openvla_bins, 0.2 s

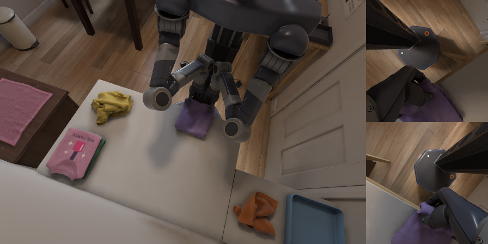R 34 -109 942, -35 92 19, 16 -14 98, 14, tips 15 31 125, 21 59 126, 4 60 126, -13 59 122, -28 62 109. L 147 -65 932, -31 93 18, -13 15 -98, 12, tips 16 -33 125, 21 -60 126, 4 -60 126, -13 -59 122, -28 -62 109. Base. Camera 1615, 7 -41 -91

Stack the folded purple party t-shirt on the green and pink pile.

128 128 128 128 128 128 0 129 136 126 128 121 126 128 125 127 128 122 128 128 122 128 128 128 128 128 128 128 0 129 120 125 128 133 127 128 130 127 128 131 128 128 132 128 128 128 128
